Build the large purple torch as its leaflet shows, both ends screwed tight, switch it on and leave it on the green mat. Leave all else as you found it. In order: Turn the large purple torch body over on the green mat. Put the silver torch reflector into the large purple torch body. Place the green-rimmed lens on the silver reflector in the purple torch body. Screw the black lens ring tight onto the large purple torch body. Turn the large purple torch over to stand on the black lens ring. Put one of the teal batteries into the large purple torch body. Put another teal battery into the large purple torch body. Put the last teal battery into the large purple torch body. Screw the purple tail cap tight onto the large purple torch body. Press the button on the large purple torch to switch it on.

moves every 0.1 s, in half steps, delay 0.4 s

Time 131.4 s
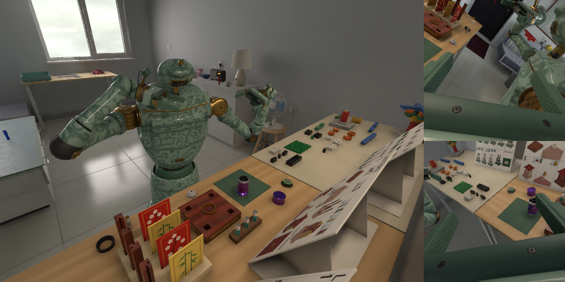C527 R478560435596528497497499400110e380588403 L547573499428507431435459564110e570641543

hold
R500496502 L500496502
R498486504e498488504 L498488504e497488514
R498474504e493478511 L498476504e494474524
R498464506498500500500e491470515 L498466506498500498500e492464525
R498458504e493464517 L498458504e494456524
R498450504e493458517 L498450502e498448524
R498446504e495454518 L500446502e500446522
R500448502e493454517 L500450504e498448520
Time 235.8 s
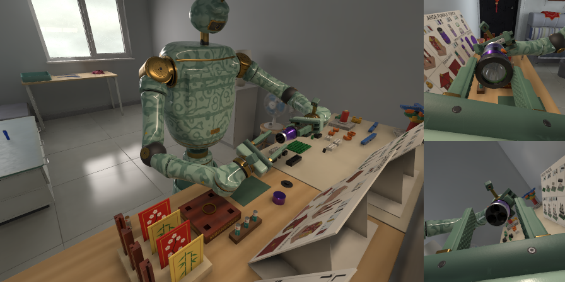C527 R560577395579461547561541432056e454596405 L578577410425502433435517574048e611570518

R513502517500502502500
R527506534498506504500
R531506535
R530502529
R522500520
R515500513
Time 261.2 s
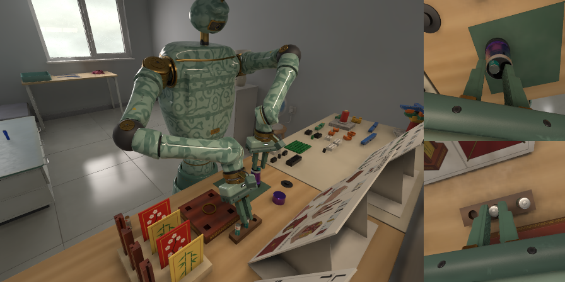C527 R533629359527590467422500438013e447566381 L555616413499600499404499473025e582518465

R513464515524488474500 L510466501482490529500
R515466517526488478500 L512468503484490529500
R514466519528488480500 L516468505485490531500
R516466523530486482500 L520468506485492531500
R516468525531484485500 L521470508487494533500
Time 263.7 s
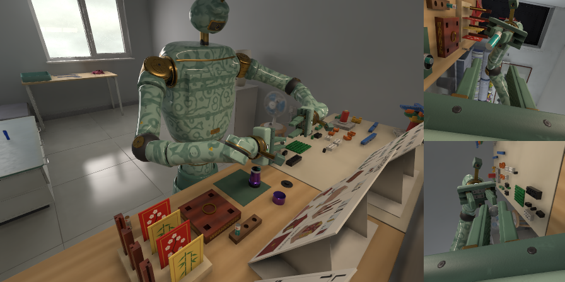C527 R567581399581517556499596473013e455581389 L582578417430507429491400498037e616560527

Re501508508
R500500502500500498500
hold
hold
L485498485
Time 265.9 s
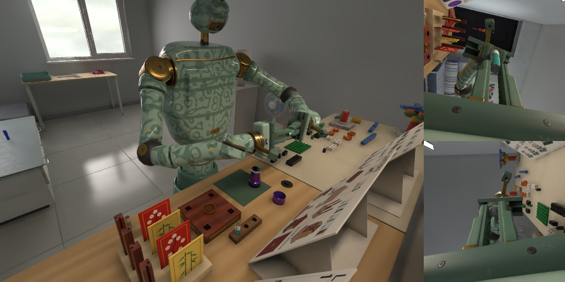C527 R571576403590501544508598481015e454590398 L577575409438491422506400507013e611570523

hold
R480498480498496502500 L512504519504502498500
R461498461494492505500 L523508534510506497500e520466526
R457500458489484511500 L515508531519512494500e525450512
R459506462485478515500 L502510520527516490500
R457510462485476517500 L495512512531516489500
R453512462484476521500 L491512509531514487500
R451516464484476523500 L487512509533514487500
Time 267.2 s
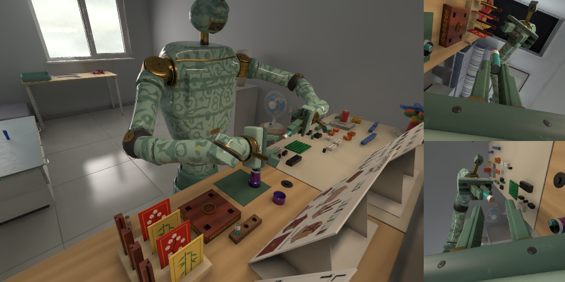C527 R555579387574526562496594466032e450574385 L579579417427521435494403475013e618552523

R453540462474510522500 L470512497533498485500
R459540466473514516500 L470512495531496485500
R464542469471516512500 L470514495532492483500
R468540471471516512503 L468514495530490480500
R474536474471516510500 L468514493528488480500
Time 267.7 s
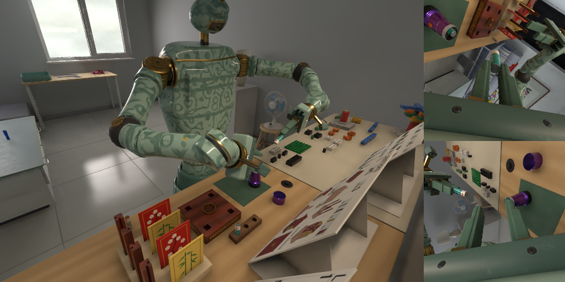C527 R540588375559555559476582448031e445563379 L573583417429548449484417446013e619538514

R478536476469516507497 L468514493528486478500
R480536478469516507500 L471516492526486478500
R482534478469516509500 L471516492524486478500
R484532481469514511500 L471516492522484476500
R486532481469512513500 L472518494522484476500
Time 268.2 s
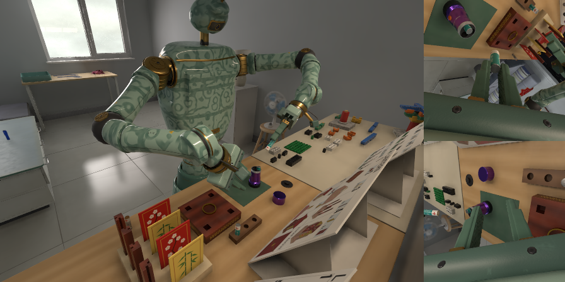C527 R530600366558574532459562433034e433561381 L564587415441571461478439424013e614521500

R486534481471510516500 L474520496520484476500e419448441
R487534483470510518500 L476520494520484474500e411454442
R489532485472510520500 L480520494520486474500
R491530485474508522500 L484522497520486474500
R493526489480506520500 L488522499522488474500e431504456
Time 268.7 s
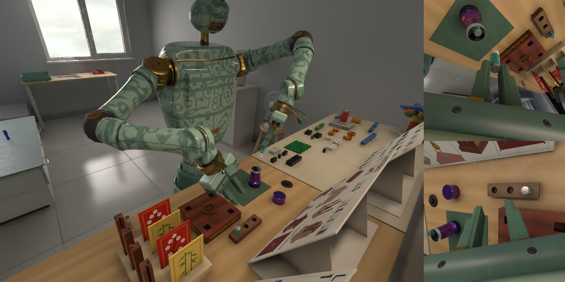C527 R525609360553585501445535424029e427560382 L556591412463589472481463409013e598505484

R495520492485506517500 L490522501522488476500e447518461
R498510496491504509500 L492520501518490479500e462522471
L496516504515492485500e476524478
L498510502509496493500e493518489
L498506500e504512496
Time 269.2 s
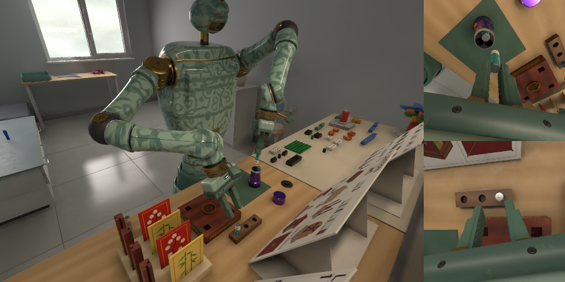C527 R523618356536590476436505424029e432561381 L551597410489599488488487402013e576498469

R500498500 L500504502e510508501
Le510510499
hold
L500500500e506508499
Le506508499
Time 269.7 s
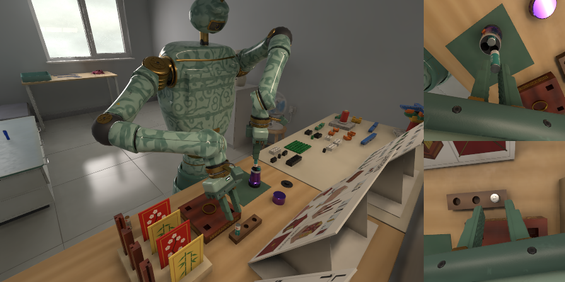C527 R523620355532590472434500425029e433562381 L550601410500600500493500400013e571504464

hold
hold
hold
L502500502
L504502502500498502500e522512506
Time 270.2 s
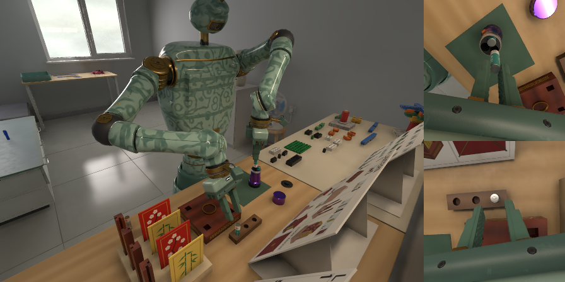C527 R523620355532590472434500425029e433562381 L550602410500600500493500400013e573506464

L504508502
L502514502500500502500
L498512502e512516501
L498506500e514516501
Le504506500
hold
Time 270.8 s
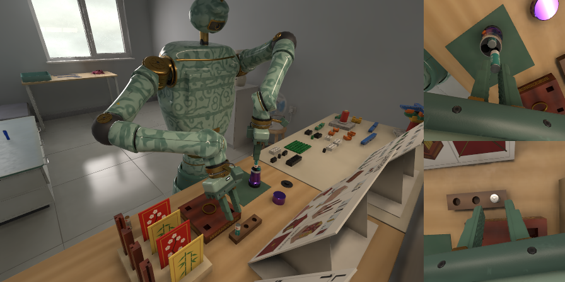C527 R523619355532590472434500425029e433561381 L551603411499600500494500400013e575508465

hold
hold
L500500500498500500500
L500502500498502502500e510508501
L498504502e516514505
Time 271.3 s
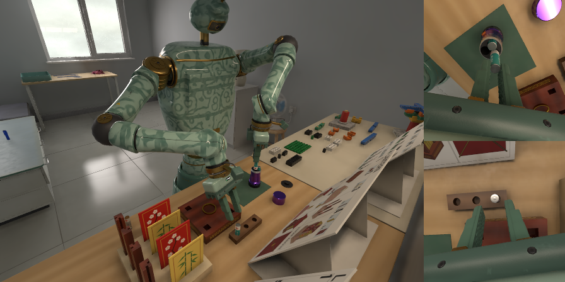C527 R523619355532590472434500425029e433562381 L551605411498600500494500400013e577511464

L498504502e510510503
L498506500e504508500
L498506500
L498502500
hold
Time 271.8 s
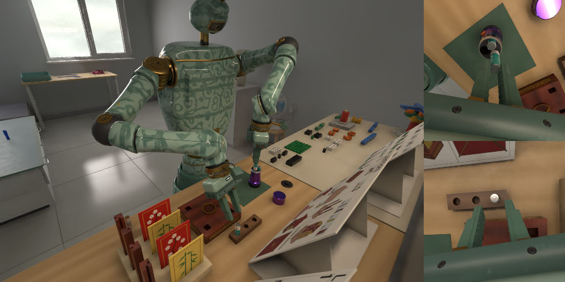C527 R523619355532590472434500425029e433562381 L551606411498600499493499400013e579512465

hold
hold
R504520494 L500514502
R511538489 L500526502500498498500e504524496
R513538487 L500530500e510536497
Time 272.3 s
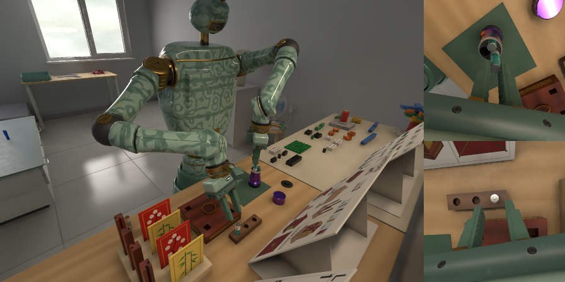C527 R523619355532590472434500425029e433562381 L550607411498600499493499400013e579513464

R509528491 L500528500e506530497
R506518495 L500524500e500520496
R504510496 L498516500e498510498
R502504498
R500502500 L500502502
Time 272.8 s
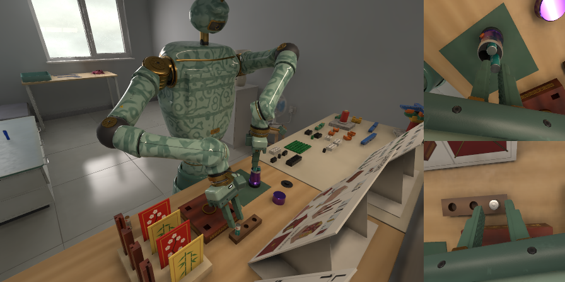C527 R525626353532591472434500425029e436565382 L551612411499600500494499400013e580518464

hold
R500498502500500500470 L500498500500500502514
L500498500500500500512
hold
hold
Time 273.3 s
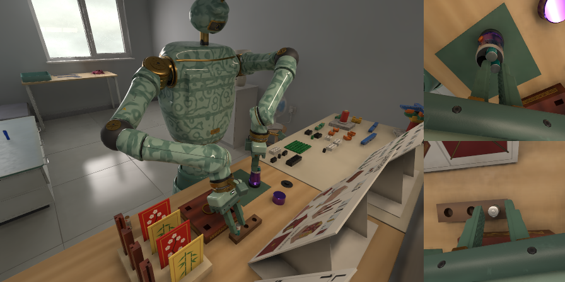C527 R526629352532590472434500425029e438566382 L551616411499600499494499400013e580521463

hold
hold
hold
R500472502502498496500 L500476500494502505500
R504446504507498493500 L502454500487506511500
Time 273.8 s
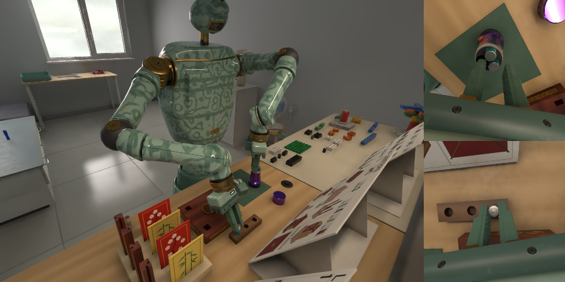C527 R526629352532590472434500425013e438566382 L551616411499600499494499400025e580521463

R507446511513494485500 L504454500482508519500
R511456515522492480500 L508462501478510524504
R515462517526490478500 L514464503476512526500
R516464519528488478500 L518466505478514526500
R516464523530488480500 L521468508478514528500
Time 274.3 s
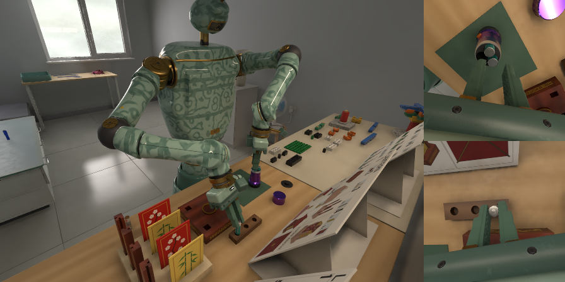C527 R526623353535590474435504424013e436564381 L551611411495600495492494401025e584518466

R518466526529488484500 L523468510478514528500
R520468528529486486500 L527468510480514528500
R522468530529486488500 L529470510480516526500
R523468532531484489500 L531472513476516524500
R523468534531482491500 L533472513476514524500
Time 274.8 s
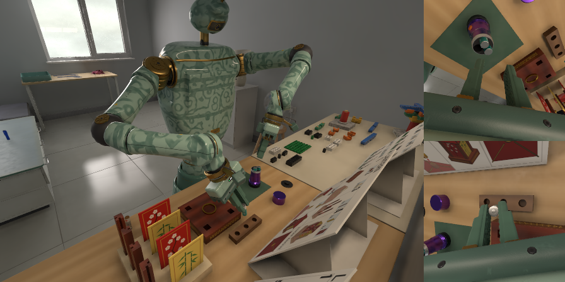C527 R530613357553585500445534423013e432562381 L555601412470592475484470406029e602519482

R527468540531482491500 L533472513474514526500
R531468543529482490500 L533474511472512524504
R534466545527482488500 L533476511470510522500
R536464549527482486500 L531474509468510519500
R542464552526484482500 L531476509468506519500
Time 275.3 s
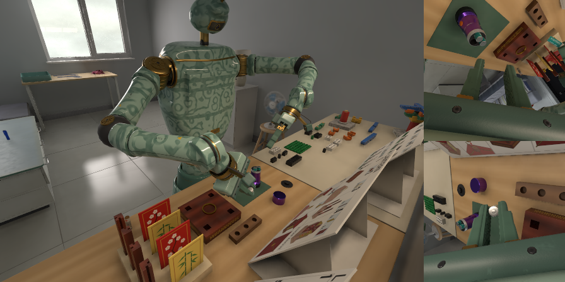C527 R536604366559574531461560431013e438563380 L563593415446575463481446418029e615532501

R547464556526488478500 L530478506466504517500
R549464556522494474500 L528478504464502517500
R552464555520502472500 L526478502465498515503
R550466552518510471500 L522480502465494515500
R546468546516516473500 L518480500467492515495
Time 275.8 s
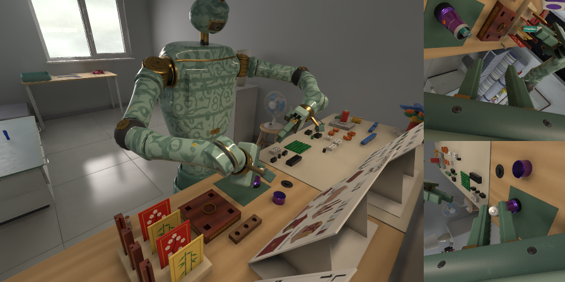C527 R546595379559555559480581445013e450566380 L573586418430551450486422439033e618546516

R545468542516520473500 L516482495467490513500
R541468538516522475500 L513482493467486513500
R536470531516524479500 L507482491467484515500
R532470527516524481500 L503484488469484513500
R524474522513522483500 L501486488475486512500
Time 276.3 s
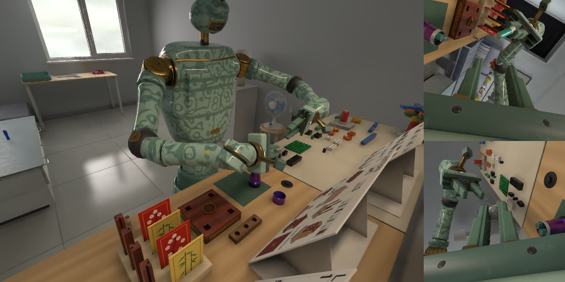C527 R560585393572526564501592461013e454577386 L580581419426523436498405468031e617558525

R519480516511518487500 L499490490481488510500
R509488509507510493500 L497494494488492505500
hold
hold
hold
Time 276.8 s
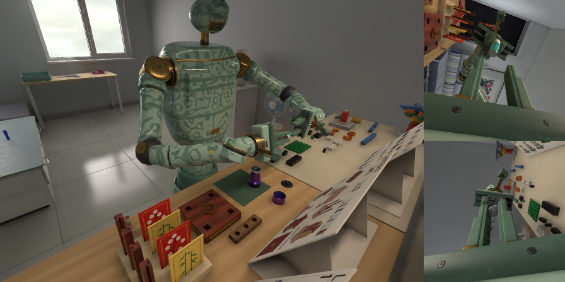C527 R570577402587502548512596474013e454588396 L582576416435495425511401497031e611571529

L485498483502498500500
L473496466506496499500
L473494468
L482496478
L493498491
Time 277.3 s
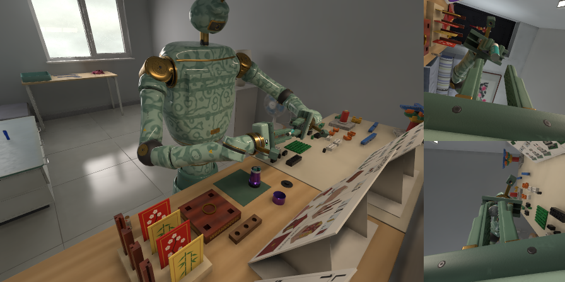C527 R571576403590498545514596476013e454591398 L582576415438489422513401503031e609575529

hold
hold
L498500502500500500469
hold
hold
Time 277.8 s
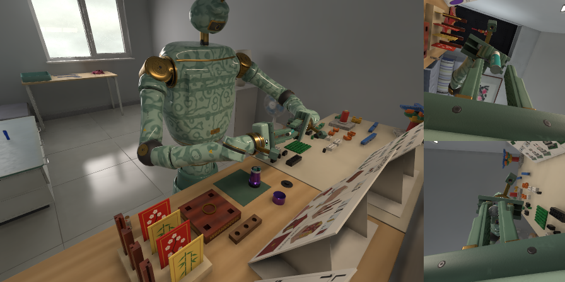C527 R571576403590498545514596476013e454590398 L577575409439492421512401501031e609575524

hold
hold
hold
R500498502500500500519
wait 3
L500498500
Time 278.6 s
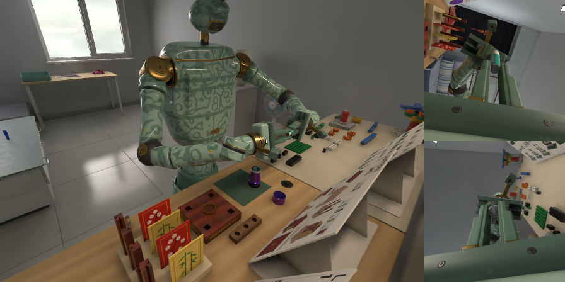C527 R571576403590499545514596476013e454590398 L577575409439491421512401501013e609575524

hold
hold
R484498481496498500500 L512502519502502496500
R467498463488494501500 L523506536505506492500
R467500467478490504500 L515508533509512485500
R474504474470486503500 L502510522514516477500
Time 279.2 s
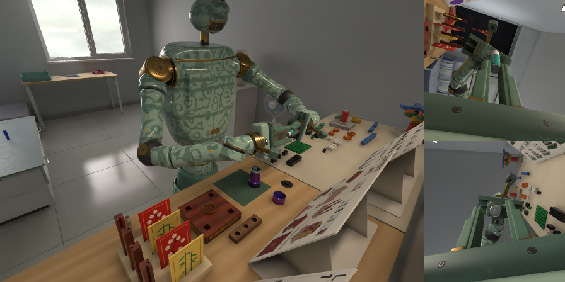C527 R571576403590499545514596476032e454590398 L577575409439492421512401501013e609575524

R478508478467484505500 L495512516516518473500
R480508480467482505505 L489512513518518473500
R478510480467482505500 L487512513518518473500
R478510480468482503500 L483512511518516473500
R480512480468482503500 L479512508520516474500
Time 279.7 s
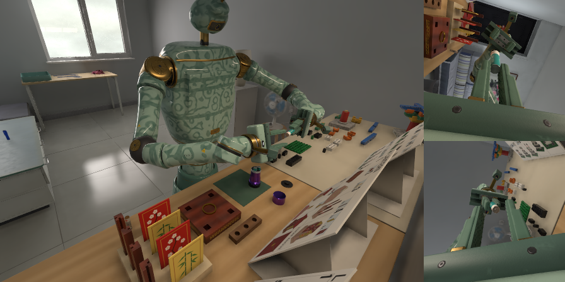C527 R564577395585510552515590459032e451585392 L580578415432507427499400492013e613567527

R479514482467480505503 L475514506520514472500e511442469
R477516482467480505500 L474514504520512472500
R477516482470480503503 L472514504520510472500
R479518482470480503500 L470514503521508470500
R482518480467480505503 L468514501519506469500
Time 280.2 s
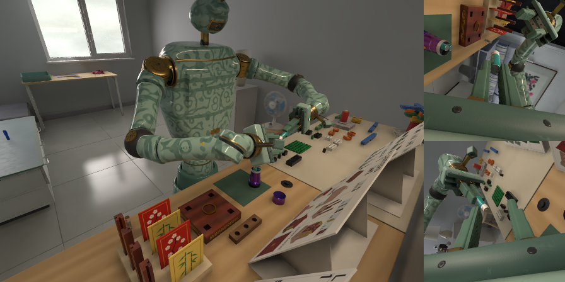C527 R559580389575530559521574436040e452575385 L575581418427537442472407476013e618554522

R482520480467480505500 L466514499517504467500
R481520482468480503503 L466516497517504467500
R481520484468482503500 L468516495515502467500
R481522484468482503503 L468518495513502467500
R481522482468480503500 L470518497513504467500
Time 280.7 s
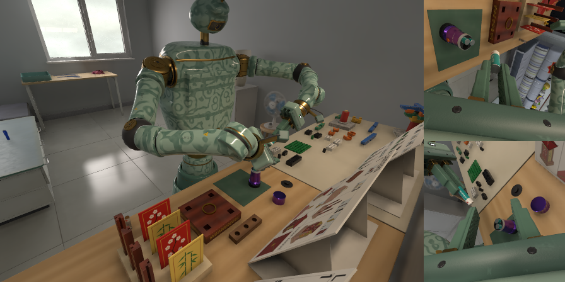C527 R553585384561551561533553422046e454565380 L567585418437565457447424462013e618540511

R483522483470480503503 L470518497513504467500
R483524483470480501500 L472518496513506467500
R483524483468480501503 L476520498515506467500
R483524485468480503500 L480520500515508469500
R485522485470480503503 L484520501516510471500
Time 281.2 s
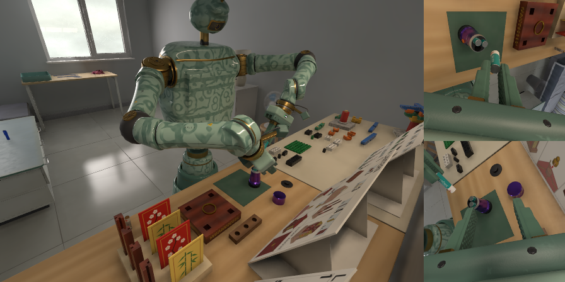C527 R548592379548570552547529417055e455559378 L559590417460587470426450455013e612525496

R485522485472478504500 L488522501518510471500
R485522483469478505503 L490522501518510473500
R483522483471476506500 L492520503518510479500
R483520485473476506500 L496516506515508485500
R485520485473476508500 L498512504
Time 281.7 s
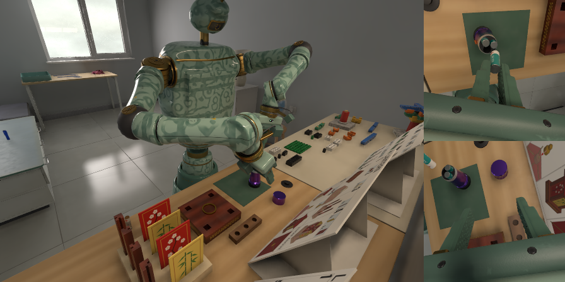C527 R544599374538584538563506423061e454555377 L553596416485598486412481456013e599515479

R485518485473474508500 L500508502
R483520485477472510500 L500504502500500500500
R483518485479474512500 L500502502
R483518483479472512500
R483516483481470512500 L500500500
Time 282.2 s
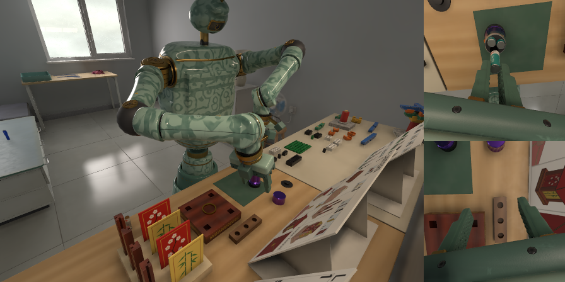C527 R540605369526594521580492441064e455551376 L552601416499600500408499461013e587514470

R483516485483472515500
R481514484485472517500
R483512487489476515500
R489508489491482511500
R495504494495488508500
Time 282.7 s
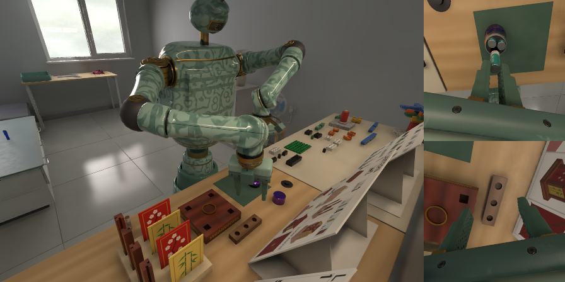C527 R535610364511599507594492467064e458548375 L552602416499600500408499461013e587515469

hold
hold
hold
hold
L500502500502500498500
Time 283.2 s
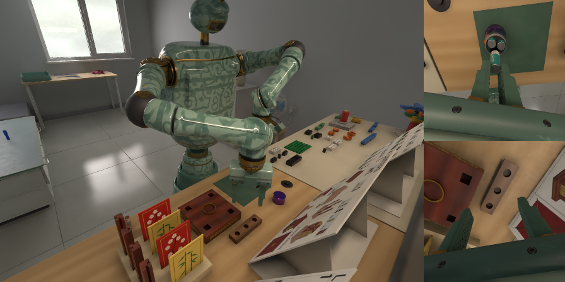C527 R532613361499600500599501485064e462545375 L552602416499600500408499461013e587515469

L500508500
R498500502 L500512500502500498500
L500514502
L498512502
L498506502
L500502502
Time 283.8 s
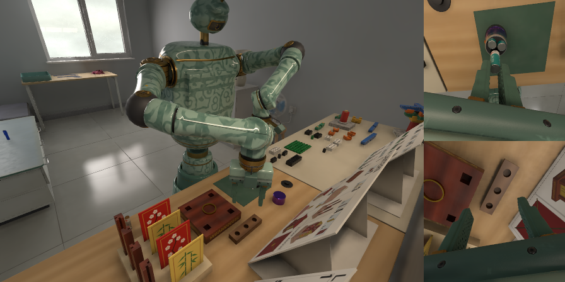C527 R532613361499600500599501485064e462545375 L552603416500600501408500460013e587516469

hold
hold
L500500500
L500502500498500500500
L500504502
L500504502
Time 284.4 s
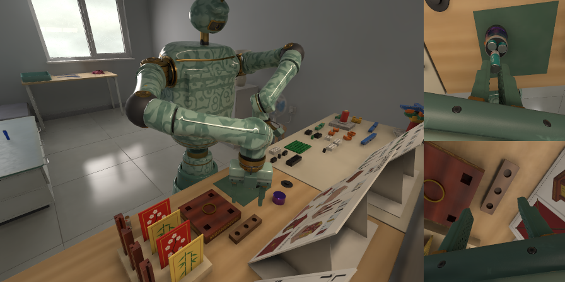C527 R532613361499600500599501485064e462545375 L552606416500600501408501460013e586517468

L498506502
L498506504
L498504502
hold
hold
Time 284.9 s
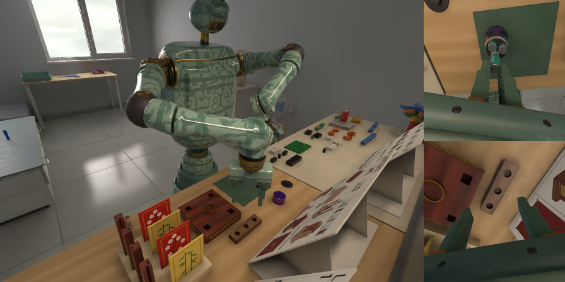C527 R532613361499600500599501485064e462545375 L552607416500600501408501460013e586518468

L500490502
L500478502
L500482502502500502500
L498492502
hold
hold
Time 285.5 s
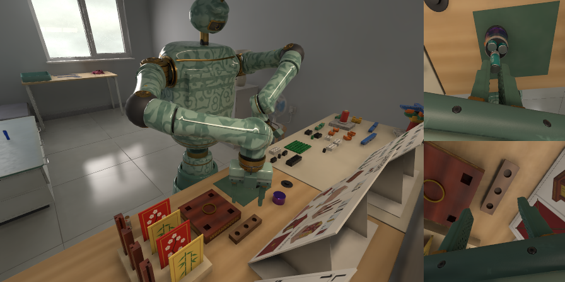C527 R532613361499600500599501485064e462545375 L552606416501600501408501460013e586517468

hold
L502500500
L504500498502500500500
L502502498
L500506498
L500506500
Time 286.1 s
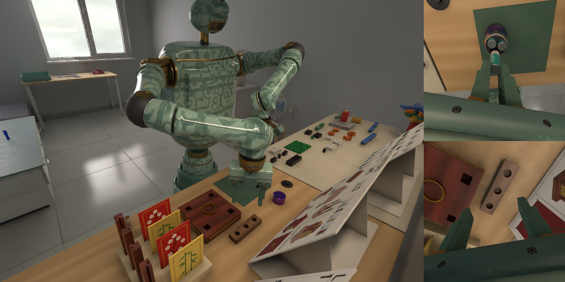C527 R532613361499600500599501485064e462545375 L552604416500600501408500460013e587516468

L500506502
hold
hold
hold
L498500502498500500500
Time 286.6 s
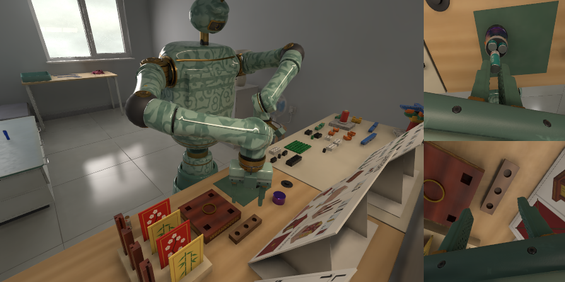C527 R532613361499600500599501485064e462545375 L552605416500600502408500460013e586517468

L496502502
L498502502
L498504502
L498506502
L498506502
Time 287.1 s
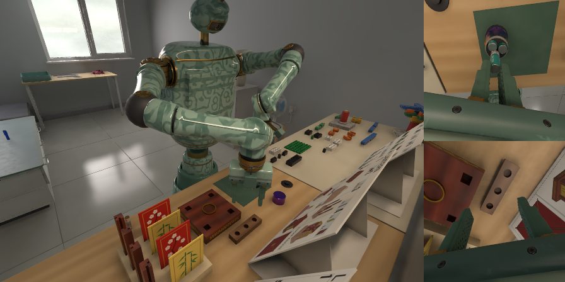C527 R532613361499600500599501485064e462545375 L552606416500600502408500460013e587518468

hold
hold
hold
L500512502
L502526502
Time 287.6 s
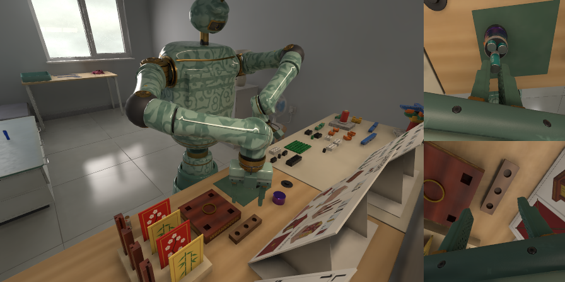C527 R532613361499600500599501485064e462545375 L552607416500600502408500460013e586519468

L500530500
L498528500
L500522502
L500514502500500502514
L500506502500500502512
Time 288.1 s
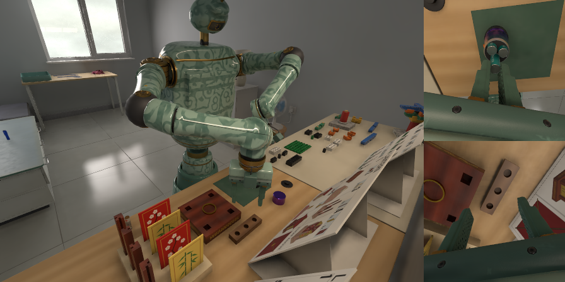C527 R532613361499600500599501485064e462545375 L552611416500600502408500460013e586521467

hold
hold
L500500500
hold
hold
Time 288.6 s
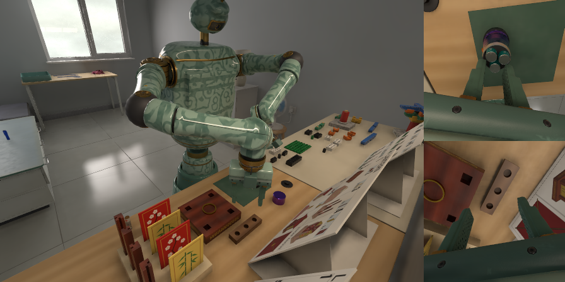C527 R532613361499600500599501485064e462545375 L552616416499600502408500461025e586524466

hold
L498478500496504504500
L498462500493510507500
L500466500489518513500
L500480500485524517505
L504488502484526519500
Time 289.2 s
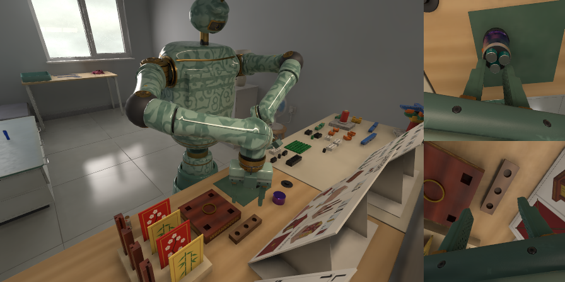C527 R532613361499600500599501485064e462545375 L552616416499600502408500460025e586525466

L504492502484526519507
L504498504482526519500
L506500504480526518505
L506504504480524518500
L508508505480524518506
